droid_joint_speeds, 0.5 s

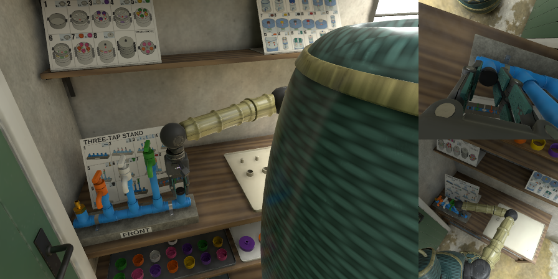R joints 71 33 91 114 -109 -89 108, 616 -14 133, 2 -1 -100, 47 88 0, 32. Torso joints 788. Base. Camera 11 340 722, 67 -56 -48, -66 -75 -4

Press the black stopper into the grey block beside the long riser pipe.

[0.02, 0.01, 0.01, 0.02, 0.02, 0.00, 0.01, 0.54, 0.000, 0.000, 0.000, 0.000]
